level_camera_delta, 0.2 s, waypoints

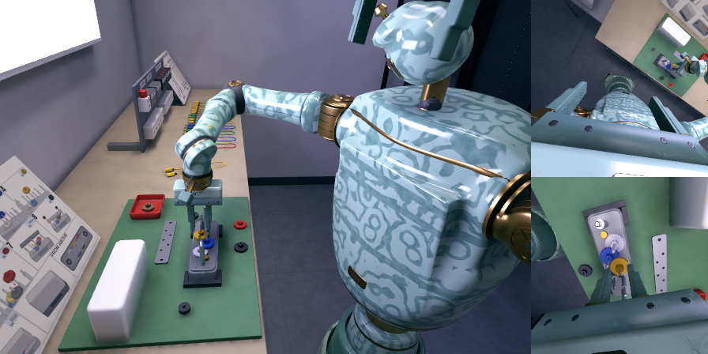R -144 516 678, -1 100 0, -99 -1 -10, 28. L 141 36 383, -15 99 -8, -44 0 90, 110. Base. Camera 631, 2 48 88, 100 -4 0

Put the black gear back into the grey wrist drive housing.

R525473507501500500500 L501500500 B500500500
